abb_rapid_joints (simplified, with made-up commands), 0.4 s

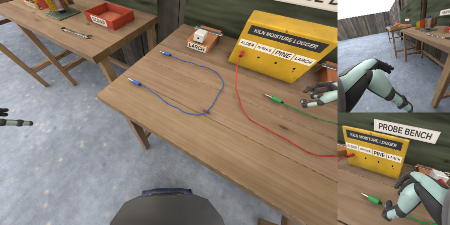R joints 130 136 -119 129 -128 44 -109, 482 -446 54, 39 40 -83, 77 -63 6, 23, tips 14 15 91, 13 64 92, 6 37 62. L joints -65 86 74 144 62 -75 157, 427 430 52, 54 -21 -81, -39 -92 -3, 81, tips 13 10 103, 18 -89 104, 3 -89 105. Torso joints 100. Base. Camera 247 -3 358, 52 -2 -85, -3 -100 1
T_ROB_R: MoveAbsJ [130.0,136.1,-118.8,129.0,-128.5,44.5,-108.8], v10, fine, tool0;
T_ROB_R: g_MoveTo 22.9;
T_ROB_R: Set_thumb [13.5,14.8,90.5];
T_ROB_R: Set_index [13.4,63.7,91.6];
T_ROB_R: Set_middle [5.6,36.9,62.2];
T_ROB_L: MoveAbsJ [-64.9,86.2,74.0,144.0,61.6,-75.0,156.6], v10, fine, tool0;
T_ROB_L: g_MoveTo 80.6;
T_ROB_L: Set_thumb [12.7,10.3,103.3];
T_ROB_L: Set_index [17.8,-89.0,104.3];
T_ROB_L: Set_middle [3.4,-89.5,105.3];
Set_torso [100.0];
Set_base [0.0,0.0,0.0];

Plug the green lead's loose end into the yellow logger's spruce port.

T_ROB_R: MoveAbsJ [128.6,130.8,-122.6,129.7,-138.3,42.2,-95.6], v80, fine, tool0;
T_ROB_R: g_MoveTo 15.6;
T_ROB_R: Set_thumb [14.5,19.8,90.5];
T_ROB_R: Set_index [14.4,58.7,91.6];
T_ROB_R: Set_middle [5.6,36.6,61.6];
T_ROB_L: MoveAbsJ [-64.8,86.0,74.4,144.1,62.0,-75.1,156.3], v10, fine, tool0;
Set_torso [98.9];
Set_base [0.1,-0.1,0.0];
